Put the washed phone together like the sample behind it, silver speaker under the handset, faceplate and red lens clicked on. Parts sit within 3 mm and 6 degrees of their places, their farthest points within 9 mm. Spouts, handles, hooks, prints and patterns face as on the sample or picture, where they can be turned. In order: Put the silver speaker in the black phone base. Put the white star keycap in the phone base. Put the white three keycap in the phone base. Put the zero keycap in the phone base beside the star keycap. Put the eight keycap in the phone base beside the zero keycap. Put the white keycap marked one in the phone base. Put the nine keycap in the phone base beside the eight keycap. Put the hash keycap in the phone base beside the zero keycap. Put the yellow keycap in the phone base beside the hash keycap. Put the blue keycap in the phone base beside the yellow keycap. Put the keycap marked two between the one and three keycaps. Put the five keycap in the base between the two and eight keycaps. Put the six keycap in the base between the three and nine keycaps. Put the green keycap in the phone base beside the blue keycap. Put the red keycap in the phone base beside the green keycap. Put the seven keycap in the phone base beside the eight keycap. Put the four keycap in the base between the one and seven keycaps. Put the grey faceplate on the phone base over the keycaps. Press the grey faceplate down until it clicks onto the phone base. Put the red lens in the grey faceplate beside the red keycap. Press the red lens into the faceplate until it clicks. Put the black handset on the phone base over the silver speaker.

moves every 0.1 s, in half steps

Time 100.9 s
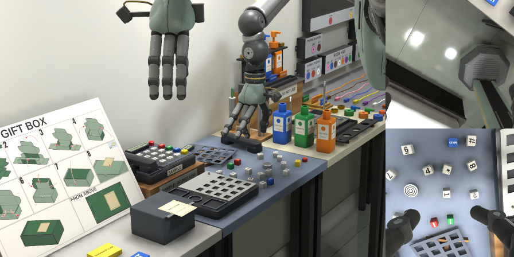C518 R541648697498600498428497430052t500459645i523603629m500529647r477603629e580539748 L490564527501600500517500599126t500576645i523426647m500426647r477426647e561482502

R555580573500522502500t500510500e584556533
R551580568500522500500t500511500
R543576558500518500500t500506499i500499501m500490498r500499501
R527558537500512502500t500501499i500499500m500500501r500499500e532528507
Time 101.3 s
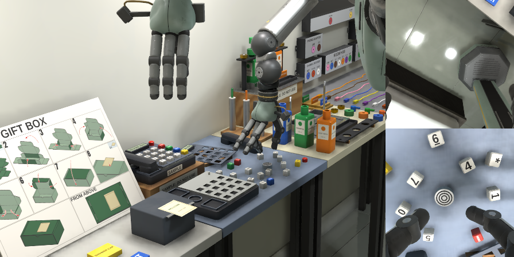C518 R552666711498600498419497442037t500469645i523602629m500523646r477602629e596549753 L490564527501600500517500599126t500576645i523426647m500426647r477426647e561482502

R514538517t500502499i500500499m500501500r500500499e517524502
R507518504t500503500i500501499r500501499e502510500
Re496500499
Rm500501500
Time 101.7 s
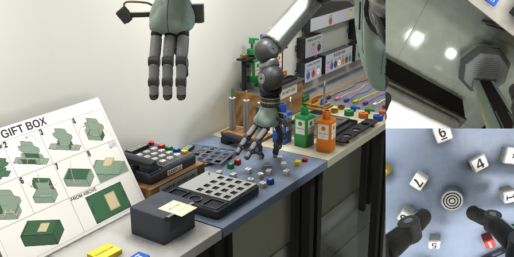C518 R552669712497600498418497443037t500471645i523603628m500526646r477603628e598551754 L490564527501600500517500599126t500576645i523426647m500426647r477426647e561482502

hold
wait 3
R503498497
hold
R502498500
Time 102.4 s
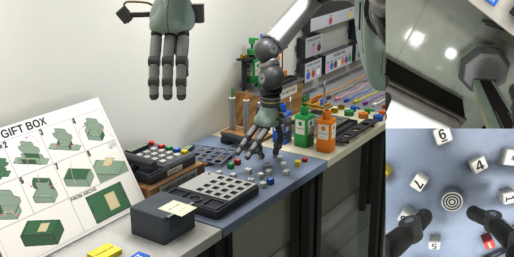C518 R553669712497600498418497443037t500471645i523603629m500526646r477603629e598551754 L490564527501600500517500599126t500576645i523426647m500426647r477426647e561482502

hold
hold
R500516498
R497532497
R498532499
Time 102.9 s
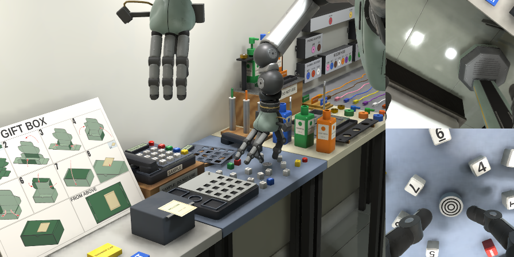C518 R552674712497600498418497443037t500471645i523603629m500526646r477603629e596553753 L490564527501600500517500599126t500576645i523426647m500426647r477426647e561482502

R500524500
R502516500
R503512497
R501508498
